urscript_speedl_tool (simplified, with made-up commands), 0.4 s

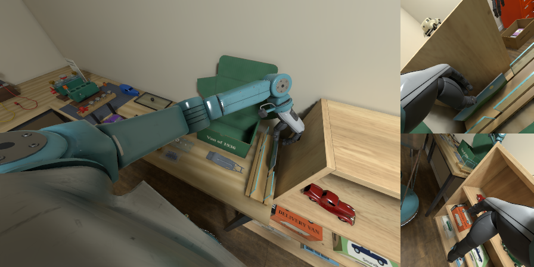R 431 474 -228, 0 100 1, -8 -1 100, 96, tips 15 -12 123, 21 106 124, 4 106 125. L 315 416 315, 0 100 -1, -87 0 50, 16, tips 16 -31 125, 21 -62 126, 4 -62 125. Base. Head 35 50. Camera 1335, 0 77 64, 100 0 0

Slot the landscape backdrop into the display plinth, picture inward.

right: speedl(in_tool([0.000, 0.000, 0.000, 0.00, 0.00, 0.00]), a=5)
right: rq_move(0)
right: set_thumb([0.000, 0.000, 0.000])
right: set_index([0.000, 0.000, 0.000])
right: set_middle([0.000, 0.000, 0.000])
left: speedl(in_tool([-0.004, -0.009, 0.035, 0.01, 0.00, -0.02]), a=5)
left: rq_move(214)
left: set_thumb([0.000, 0.000, 0.000])
left: set_index([0.000, 0.000, 0.000])
left: set_middle([0.000, 0.000, 0.000])
set_base([0.000, 0.000, 0.000])
set_head([0.00, 0.00])
